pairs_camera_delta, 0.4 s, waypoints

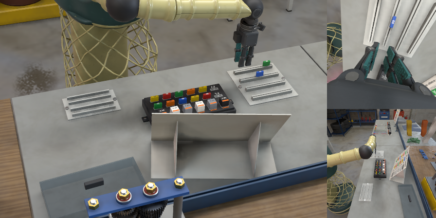R 309 -192 2093, -3 75 66, 31 64 -70, 24. Base. Camera 1336, 2 -75 -66

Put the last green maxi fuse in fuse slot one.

position x=+105 y=-26 z=+81 rotation rx=-0.1 ry=+0.3 rz=-0.4 | base forward=+0 left=+0 turn_left=+0.0
